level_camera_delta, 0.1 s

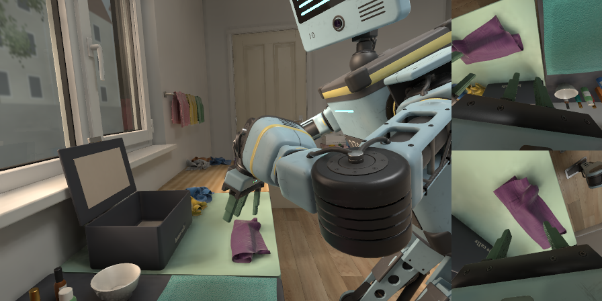R 39 301 816, -12 99 -12, 91 6 -41, 67. L 3 244 634, -34 91 22, -55 -1 -84, 30. Base. Camera 389, -1 14 99, 100 5 0

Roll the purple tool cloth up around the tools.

R496508487507486496500 L498499499498504497500
